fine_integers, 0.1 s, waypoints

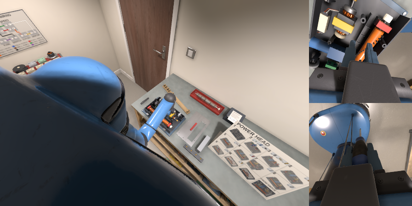R 140 -219 797, 0 0 -100, -9 -100 0, 30. L 457 268 933, 2 -2 -100, -96 -29 -1, 23. Base. Head 44 56. Camera 82 50 1728, 40 39 -83, 70 -72 0
13974,-21927,79706,-31373,1360,-37,2977,45689,26810,93286,25226,-18698,390,2300,0,0,0,7690,9750

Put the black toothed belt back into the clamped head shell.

13948,-21939,79648,-31454,1356,-8,9,46524,29691,93457,26618,-16663,524,2300,6,16,-2,7661,9622
